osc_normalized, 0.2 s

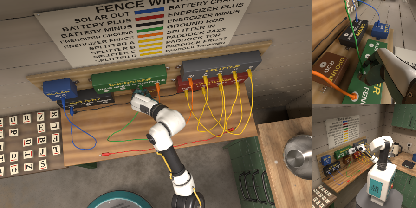R 592 -383 247, 82 -20 -54, 23 97 0, 7, tips 16 31 125, 16 61 126, 7 45 62, -10 43 56, -22 42 51. Base. Camera 245 -339 1293, 26 -8 -96, -29 -96 0

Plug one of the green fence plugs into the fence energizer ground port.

[-0.015, 0.001, 0.008, 0.000, 0.000, 0.000, 0.71, -0.006, 0.000, 0.001, -0.006, 0.015, -0.006, 0.000, -0.006, 0.026, 0.000, -0.006, 0.019, -0.004, -0.004, 0.019, 0.000, 0.000, 0.000]
